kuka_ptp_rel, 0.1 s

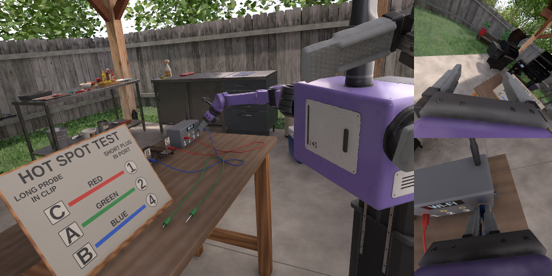R joints 107 116 70 59 87 48 -32, 241 -902 62, 50 -46 -74, -68 -73 -1, 12. L joints 155 105 78 124 64 78 16, 447 431 471, 97 -12 -21, -3 -93 37, 94. Torso joints 763. Base. Camera 596 588 515, -23 -92 -32, -96 28 -9

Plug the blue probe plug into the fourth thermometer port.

R: GRIP(0.4)
